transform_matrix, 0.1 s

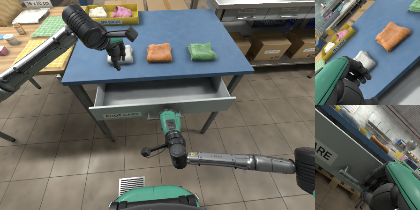R 448 -68 706, 55 1 -84, 84 5 55, 0, tips 17 42 122, 24 56 125, 5 54 125, -13 57 122, -27 56 109. L 582 89 919, 6 -1 -100, -98 16 -6, 37, tips 15 -21 124, 21 -73 125, 4 -73 125, -13 -73 122, -28 -75 109. Base. Head -5 47. Camera 139 -13 1267, 57 -5 -82, -8 -100 1
right matrix: -0.048 0.835 0.547 0.448 0.999 0.049 0.013 -0.068 -0.016 0.547 -0.837 0.706; gripper: 0.000; thumb: 0.017 0.042 0.122; index: 0.024 0.056 0.125; middle: 0.005 0.054 0.125; ring: -0.013 0.057 0.122; little: -0.027 0.056 0.109
left matrix: -0.165 -0.985 0.056 0.582 -0.986 0.165 -0.010 0.089 0.001 -0.057 -0.998 0.919; gripper: 0.037; thumb: 0.015 -0.021 0.124; index: 0.021 -0.073 0.125; middle: 0.004 -0.073 0.125; ring: -0.013 -0.073 0.122; little: -0.028 -0.075 0.109
base: 0.000 0.000 0.000
head: -0.080 0.820

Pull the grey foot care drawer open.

right matrix: -0.048 0.839 0.542 0.425 0.999 0.039 0.029 -0.066 0.003 0.543 -0.840 0.710; thumb: 0.020 0.073 0.105; index: 0.020 0.037 0.116; middle: 0.004 0.047 0.121; ring: -0.012 0.049 0.119; little: -0.027 0.053 0.109
left matrix: -0.165 -0.985 0.059 0.580 -0.986 0.165 -0.010 0.089 0.000 -0.060 -0.998 0.920; thumb: 0.015 -0.021 0.125
